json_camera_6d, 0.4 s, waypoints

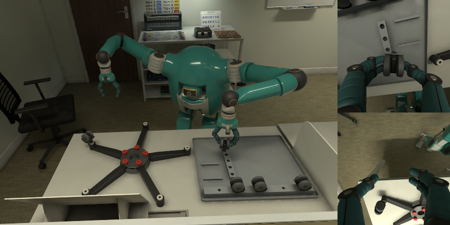R -353 -110 1384, 3 83 56, 100 -3 0, 67, tips 0 -43 145, 12 41 147, -12 42 147. L 265 137 1074, 5 83 56, -97 -9 22, 36, tips 0 27 145, 12 -26 147, -12 -26 146. Base. Camera 872, -3 -82 -56
{"right": {"position": [-0.353, -0.110, 1.384], "rotation": [-0.013, -0.560, 0.828, 1.000, -0.031, -0.005], "gripper": 0.067, "thumb": [0.000, -0.043, 0.145], "index": [0.012, 0.041, 0.147], "middle": [-0.012, 0.042, 0.147]}, "left": {"position": [0.265, 0.137, 1.074], "rotation": [-0.228, 0.557, -0.799, -0.972, -0.086, 0.217], "gripper": 0.036, "thumb": [0.000, 0.027, 0.145], "index": [0.012, -0.026, 0.147], "middle": [-0.012, -0.026, 0.146]}, "base": [0.000, 0.000, 0.000]}

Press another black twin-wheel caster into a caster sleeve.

{"right": {"position": [-0.353, -0.110, 1.384], "rotation": [-0.014, -0.560, 0.828, 1.000, -0.031, -0.005], "gripper": 0.067, "thumb": [0.000, -0.043, 0.145], "index": [0.012, 0.042, 0.147], "middle": [-0.012, 0.042, 0.147]}, "left": {"position": [0.200, 0.120, 1.097], "rotation": [-0.626, 0.459, -0.631, -0.779, -0.328, 0.535], "gripper": 0.021, "thumb": [0.000, -0.011, 0.125], "index": [0.012, 0.006, 0.134], "middle": [-0.012, 0.006, 0.133]}, "base": [0.000, 0.000, 0.000]}
